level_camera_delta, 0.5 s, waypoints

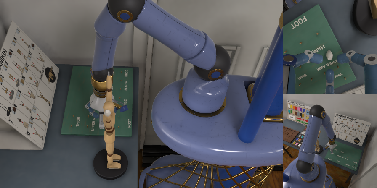R -96 1105 841, -2 100 -6, -85 -5 -52, 32, tips 0 -24 132, 21 12 133, -21 12 132. Base. Camera 1160, 3 75 66, 100 -5 0

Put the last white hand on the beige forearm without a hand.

R500528498500499499490t500505500i495498500m504498500
